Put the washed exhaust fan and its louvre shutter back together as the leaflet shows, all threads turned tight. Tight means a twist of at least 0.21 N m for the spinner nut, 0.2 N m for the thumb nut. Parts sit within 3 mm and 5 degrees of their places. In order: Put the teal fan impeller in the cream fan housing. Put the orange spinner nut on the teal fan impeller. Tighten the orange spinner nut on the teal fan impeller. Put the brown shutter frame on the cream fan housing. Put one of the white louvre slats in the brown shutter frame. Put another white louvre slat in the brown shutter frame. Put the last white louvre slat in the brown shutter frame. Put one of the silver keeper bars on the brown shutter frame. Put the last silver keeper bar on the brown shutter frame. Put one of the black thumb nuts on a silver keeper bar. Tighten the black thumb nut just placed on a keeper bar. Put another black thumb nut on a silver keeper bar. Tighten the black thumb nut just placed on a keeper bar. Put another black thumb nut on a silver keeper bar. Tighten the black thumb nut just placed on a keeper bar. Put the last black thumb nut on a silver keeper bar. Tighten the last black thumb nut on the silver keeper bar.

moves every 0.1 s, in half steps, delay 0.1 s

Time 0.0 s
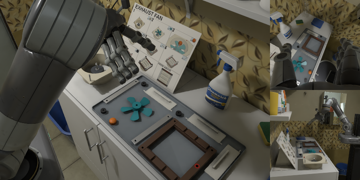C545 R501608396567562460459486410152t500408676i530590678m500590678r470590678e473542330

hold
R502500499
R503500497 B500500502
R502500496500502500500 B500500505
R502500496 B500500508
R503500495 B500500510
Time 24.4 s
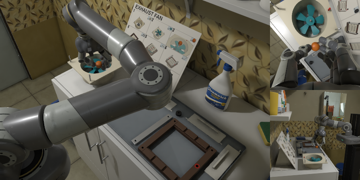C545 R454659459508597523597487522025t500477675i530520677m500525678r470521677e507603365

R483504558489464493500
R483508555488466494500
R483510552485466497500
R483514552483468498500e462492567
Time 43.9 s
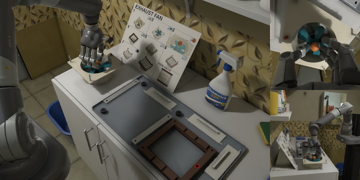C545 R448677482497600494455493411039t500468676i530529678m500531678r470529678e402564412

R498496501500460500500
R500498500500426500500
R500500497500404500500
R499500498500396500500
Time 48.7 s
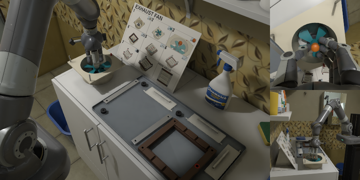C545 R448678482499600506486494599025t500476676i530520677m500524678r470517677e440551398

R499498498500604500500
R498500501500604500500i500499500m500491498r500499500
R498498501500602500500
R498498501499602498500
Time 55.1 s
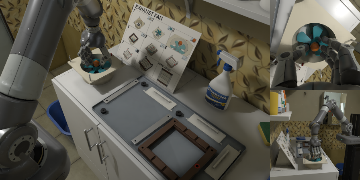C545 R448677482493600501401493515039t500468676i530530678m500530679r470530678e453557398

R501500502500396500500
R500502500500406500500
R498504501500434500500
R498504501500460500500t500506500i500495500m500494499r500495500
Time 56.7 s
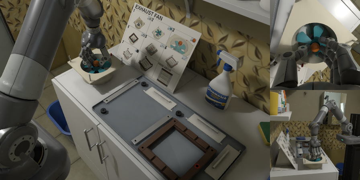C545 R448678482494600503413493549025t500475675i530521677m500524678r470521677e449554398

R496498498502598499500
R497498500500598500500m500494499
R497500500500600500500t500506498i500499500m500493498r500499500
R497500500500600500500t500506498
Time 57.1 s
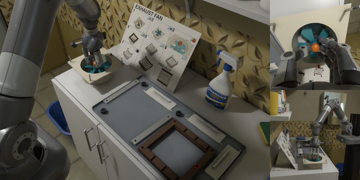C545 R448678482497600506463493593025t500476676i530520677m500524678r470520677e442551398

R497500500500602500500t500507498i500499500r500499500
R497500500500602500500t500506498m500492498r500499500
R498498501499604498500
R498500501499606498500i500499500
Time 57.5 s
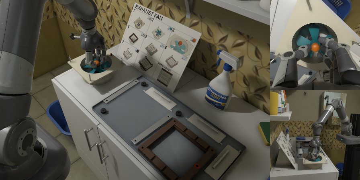C545 R448678482503600506547494588025t500477675i530519677m500525679r470519677e429550400

R498500501500604497500
R500500500502604499500e449512516
R500500500500604500500
R500500500500606500500
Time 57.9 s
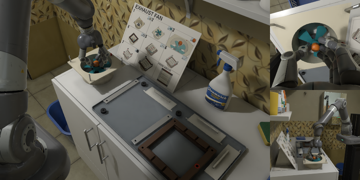C545 R447678482506600502596493527025t500477675i530518677m500525679r470519677e419553404

R500500500499606498500
R502498499499604498500
R502500499500604500500
R502500499500604500500
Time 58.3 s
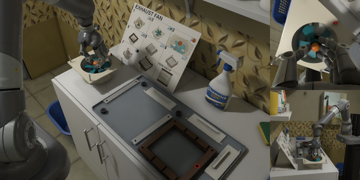C545 R447678483506600496586493449025t500477675i530518677m500525679r470519677e411557408

R500500497500604500500
R500500497500602500500
R500500497499568498500
R500500497499526498500
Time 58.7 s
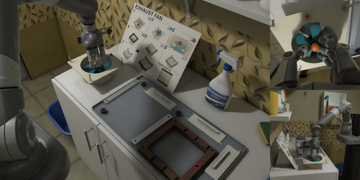C545 R448678483502600493527493404025t500476676i530518677m500524679r470519677e406562411

R499500498500504500500
hold
Rm500493498
Rt500502499m500497499
Rt500499500m500501500
Rt500498500i500502500m500502500r500502500
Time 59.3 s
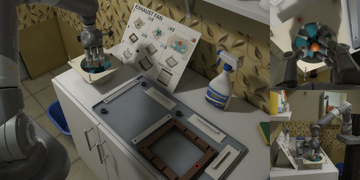C545 R448678483502600493521493403026t500475676i530518677m500525679r470519677e406562411

Rt500497500i500504500m500503500r500504500
Rt500496500i500505500m500504500r500505500
Rt500493500i500509501m500505500r500508501
Rt500495500i500508501r500507501
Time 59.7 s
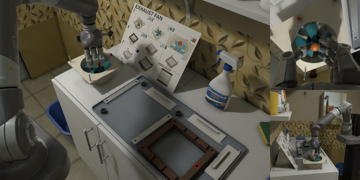C545 R447678483502600493522493403034t500471676i530523677m500529679r470524677e406562411

Rm500502499r500506501
Ri500504500
Ri500502500
hold
Rr500501500
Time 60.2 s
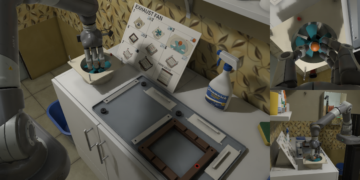C545 R448678483502600493522493403039t500468676i530530678m500530678r470530678e406562411

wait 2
R502478499
R502456499
R499446498
R499448498
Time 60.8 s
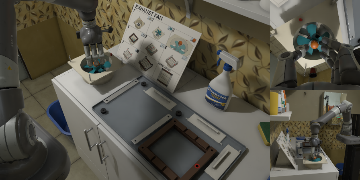C545 R448671482502600493522493403039t500468676i530530678m500530678r470530678e406558408

R500458500
R500468500
R500484500
hold
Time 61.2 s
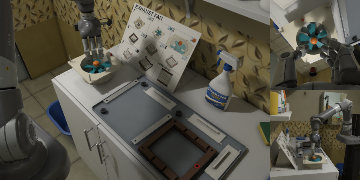C545 R448664482502600493522493403039t500468676i530530678m500530678r470530678e406556406

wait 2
Rt500499500i500501501r500501500
Rt500491504i500515504m500508503r500513503
Rt500473506i500544503m500528505r500539504
Rt500452503i500568494m500542503r500572493
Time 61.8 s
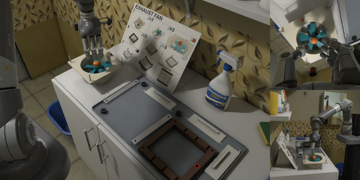C545 R448664482502600493522493403047t500464677i530537681m500534679r470536680e406556406

Rt500448498i500570483m500551498r500577479
Rt500463495i500548481m500536495r500557475
Rm500521495
Rt500489496i500515489r500513490
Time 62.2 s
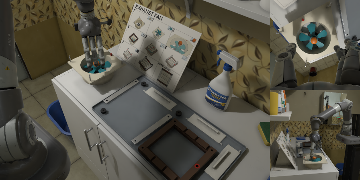C545 R448664482502600493522493403149t500414679i530611667m500586680r470617663e406556406

Ri500510492r500505496
Rt500501499i500509493m500496500
R500500500500496500500t500512500m500488500
R500500500500492500500m500488500
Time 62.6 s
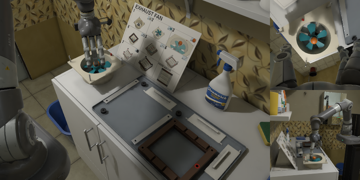C545 R448664482502600493522493403152t500409677i530624657m500588678r470624657e406556406

R500502500500490500500t500510499m500489500
R502502499500490500500t500508499m500489500
R502502499500490500500t500507499m500489500
R500502500500488500500t500506500m500489500
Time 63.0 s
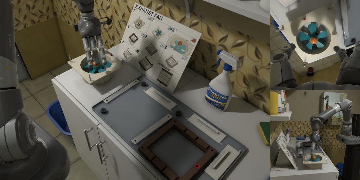C545 R448664482502600493530493405126t500423676i530625656m500572678r470624657e407555406

R500504500500486500500t500507500m500489500
R500504500500488500500t500507500m500489500
R500502500500488500500t500508500m500489500
R499502498500488500500t500508500m500489500
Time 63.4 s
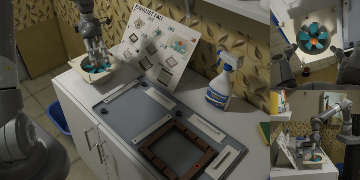C545 R448665482503600493539492408106t500430676i530625656m500559678r470624657e407555406

R499502498500488500500t500509500m500488500
R500504500500486500500t500509500m500488500
R502504499500486500500t500509500m500488500
R502504499500488500500t500509500m500488500
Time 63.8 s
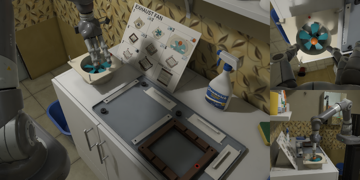C545 R447665482504600493547493412086t500438676i530625656m500547678r470624657e408555405

R499502498500488500500t500509500m500488500
R499502498500486500500t500509500m500490500
R500502500500486500500t500511500m500494500
R500504500500488500500t500511500m500496500
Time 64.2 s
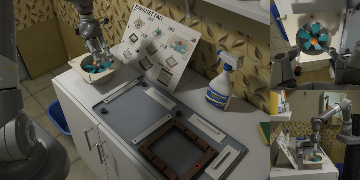C545 R448666482504600494557492418061t500449676i530625656m500533678r470624657e409554405

R500504500500488500500t500512500
R500502500500488500500t500512500
R500502500500488500500t500501499i500499501m500498499
R500502500500486500500t500503499i500497503m500494499r500498502
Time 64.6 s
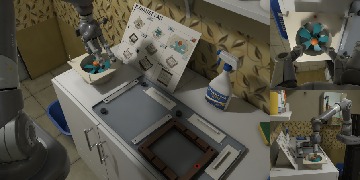C545 R447667482505600494564492424045t500461676i530625656m500530678r470624657e409554405

R500502500500486500500t500504500i500499500m500501500r500501500
R500502500499488498500t500505500m500502500
R499504498499488498500t500505500
R499504498500488500500t500501500m500499500
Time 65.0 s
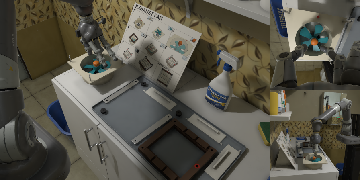C545 R448667482506600494571492430042t500464676i530622660m500529678r470625657e409554405

R502502499500486500500t500503499i500503497m500493499r500499501
R502502499500486500500t500502500i500505495m500498500r500501499
R500504500500488500500t500502500i500503497m500502500
R500502500500488500500i500503497
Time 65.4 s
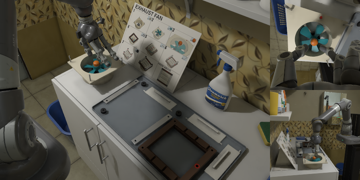C545 R447668482507600495578491439036t500467676i530619662m500526677r470623658e410554405

R500502500500488500500r500502498
R499502498500490500500i500503497
R499502498500490500500
R500502500500490500500i500505496
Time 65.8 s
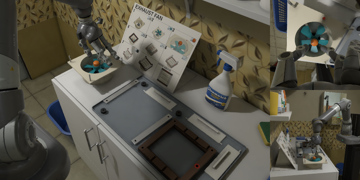C545 R447669482507600495583491446039t500467676i530616664m500530678r470623659e411553404

R500502500499492498500r500503497
R500502500499494498500
R500500500500494500500i500505496
R502500499500494500500i500504496
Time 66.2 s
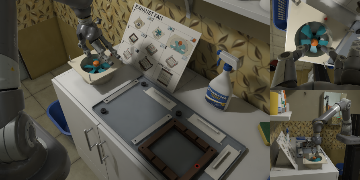C545 R447670482508600495587490451039t500467676i530621661m500530678r470623659e411554404

R502500499500496500500
R500502500500496500500i500504496
Ri500503497
hold
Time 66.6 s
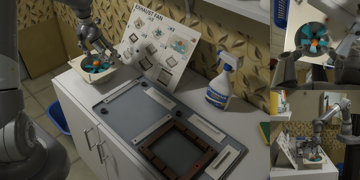C545 R447670482508600495588490454039t500467676i530620661m500530678r470622659e411553404

hold
R500510500i500503497
R500522500
R503528500i500503497
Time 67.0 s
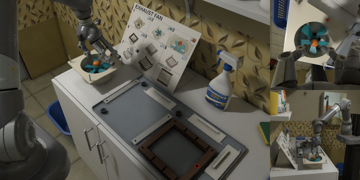C545 R447672482508600495588490454039t500467676i530619662m500530678r470622659e411554405

R503526500i500503497
R500522500i500503497
R500516500i500507494
R500510500
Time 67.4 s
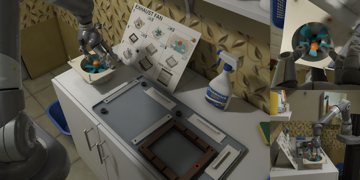C545 R448677482508600495588490454039t500467676i530618663m500530678r470622659e411557407

R500506500i500507494
hold
hold
Rt500504500m500497500r500502498
Rt500505500m500496500
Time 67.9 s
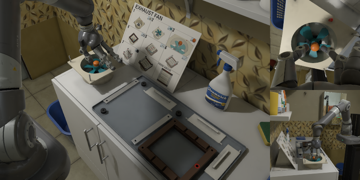C545 R448678482508600495588490454038t500468676i530625657m500530678r470622659e411557407

hold
Rt500505500m500496500
Rt500505500m500496500
Rt500505500m500496500
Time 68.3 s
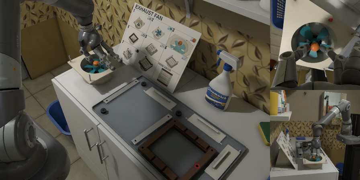C545 R448678482508600495588490454028t500473676i530625657m500525678r470621660e411557407

Rt500501500m500501500
Rt500508497i500498501m500487496r500501499
Rt500516494i500495504m500474490r500498502
Rt500523490i500492507m500465484r500494505
Ri500492506r500492506
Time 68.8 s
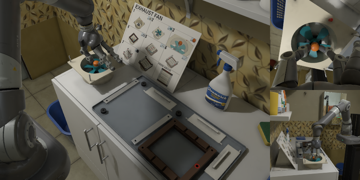C545 R448678482508600495588490454024t500475675i530620661m500522677r470619662e411557407

R500504500t500524490i500492506m500466484r500491506
R500506500500502500500t500523491i500492506r500493505
R500504500500514500500i500492505r500492505
R500504500500528500500i500492505r500492505
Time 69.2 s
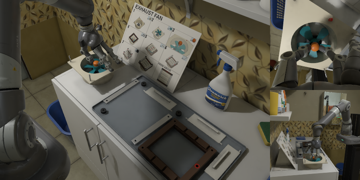C545 R448678482508600495586490450023t500476675i530611668m500522677r470610669e411557408

R500504500500534500500i500492505
R500504500500534500500i500492505r500495503
R502504499500534500500i500492504r500496502
R502504499500534500500i500496502r500496502
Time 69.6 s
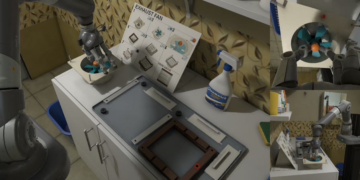C545 R448678482507600493571490430023t500476675i530601674m500522677r470602673e409559409

R502504499500534500500i500498501
R502504499500534500500i500497501r500497501
R502504499500534500500
R502504499500534500500
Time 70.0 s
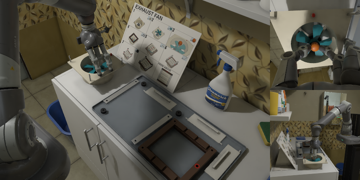C545 R448678482505600492553491416023t500476675i530597675m500522677r470598675e408560410

R502504499500534500500i500498501r500497501
R502504499500530500500
R502504499500518500500
R502504499500508500500
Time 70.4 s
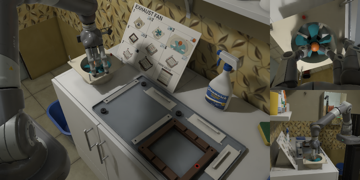C545 R448678483503600491532491406023t500476675i530595676m500523677r470595676e406562411

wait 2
Rt500512496m500482494
Rt500499500m500499500
Rt500498500m500501500
Rt500497500m500502500
Rt500497500m500503500
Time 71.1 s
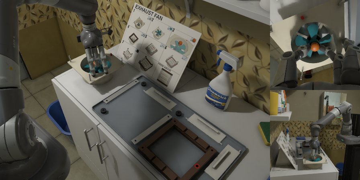C545 R448678482503600491531491405028t500473675i530595677m500525678r470595676e406562411

hold
hold
hold
R500500500500494500500t500497500i500509496m500502500r500511494
R500500500500482500500i500522487m500503500r500517491
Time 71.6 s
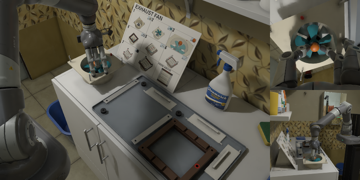C545 R448679482503600491533490406033t500471675i530596676m500527678r470596675e406562411

R500498500501474502500t500497500i500520488r500517490
R499498498501470502500i500516489r500516490
R499498498500468500500i500512490r500514490
R500498500500466500500i500509493r500511492
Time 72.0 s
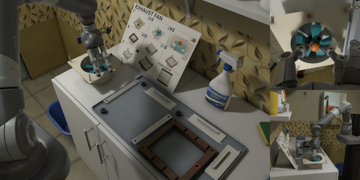C545 R448678482505600492553491416038t500468675i530618663m500530678r470619662e408561410

R500498500500466500500i500506495r500506495
R502496499500466500500i500503497
R499498498500466500500
R499498498500468500500i500504497
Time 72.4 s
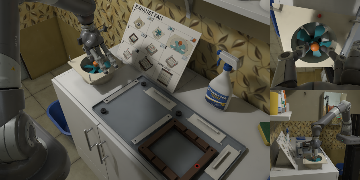C545 R448678482507600494573491433038t500468675i530620661m500530678r470624657e409559409

R500498500500470500500i500505496
R500498500500474500500
R500498500500478500500i500501499
R500498500500482500500
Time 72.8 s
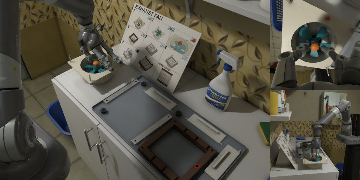C545 R448678482508600495585491448038t500468675i530625657m500530678r470625657e411557408

R500500500500488500500
hold
hold
hold
hold
